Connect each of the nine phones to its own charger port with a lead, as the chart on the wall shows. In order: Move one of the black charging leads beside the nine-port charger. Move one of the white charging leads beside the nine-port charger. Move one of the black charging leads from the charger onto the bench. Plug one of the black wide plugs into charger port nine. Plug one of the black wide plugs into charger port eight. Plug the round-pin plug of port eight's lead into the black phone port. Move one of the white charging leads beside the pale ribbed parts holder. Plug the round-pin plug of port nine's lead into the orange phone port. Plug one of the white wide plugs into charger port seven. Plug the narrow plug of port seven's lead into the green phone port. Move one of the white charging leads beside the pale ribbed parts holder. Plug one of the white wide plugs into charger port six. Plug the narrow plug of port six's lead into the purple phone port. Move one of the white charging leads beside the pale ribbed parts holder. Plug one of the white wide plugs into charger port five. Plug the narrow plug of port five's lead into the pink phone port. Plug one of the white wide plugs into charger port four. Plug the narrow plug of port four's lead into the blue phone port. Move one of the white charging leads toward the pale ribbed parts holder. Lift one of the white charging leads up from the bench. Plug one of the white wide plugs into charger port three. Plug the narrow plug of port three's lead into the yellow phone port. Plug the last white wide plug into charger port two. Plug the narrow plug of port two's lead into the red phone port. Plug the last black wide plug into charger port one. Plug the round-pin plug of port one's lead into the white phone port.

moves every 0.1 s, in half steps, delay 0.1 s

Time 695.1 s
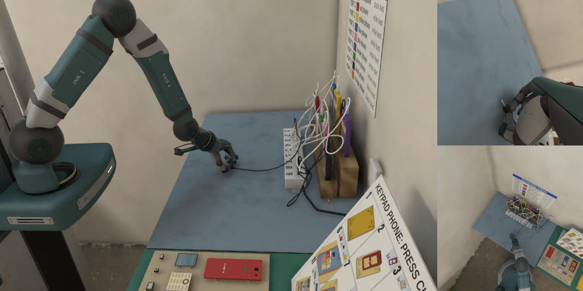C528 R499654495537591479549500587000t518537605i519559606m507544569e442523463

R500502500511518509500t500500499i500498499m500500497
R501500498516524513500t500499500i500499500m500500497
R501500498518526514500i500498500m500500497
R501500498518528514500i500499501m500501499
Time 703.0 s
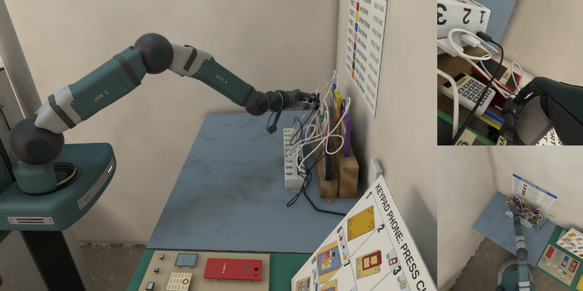C528 R578614518596523482519494598000t517537606i518558608m507545563e459547466

hold
hold
R502504501496500500500
R502506501491498501500
R502508501491498501500
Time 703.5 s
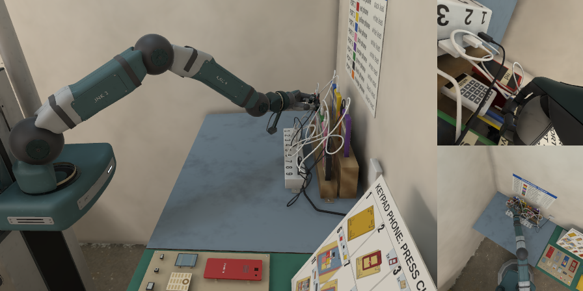C528 R578614518596522482519495598000t517537606i518558608m507545563e459548466

R502508501
R500508500
R500508500
hold
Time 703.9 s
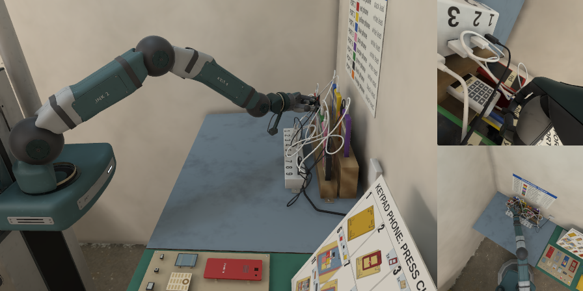C528 R578616518596522482519499598000t517537606i518558608m507545563e460549467

R500502500
hold
hold
R502508496
R500516494
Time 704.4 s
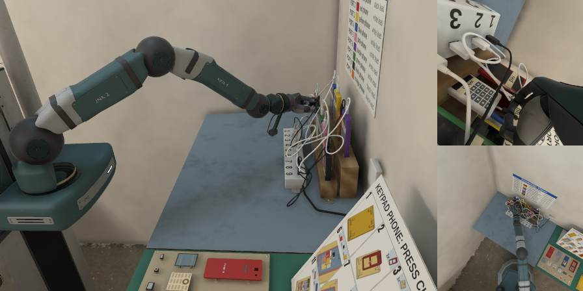C528 R578616518596522482519499598000t517537606i518558608m507545563e460549467

R500522494
R500526496499500502500
R501524498
R501526498
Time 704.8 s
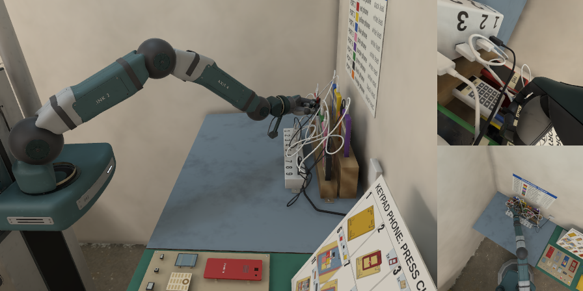C528 R578618518596522482519499598000t517537606i518558608m507545563e460551467

hold
hold
R499516497
hold
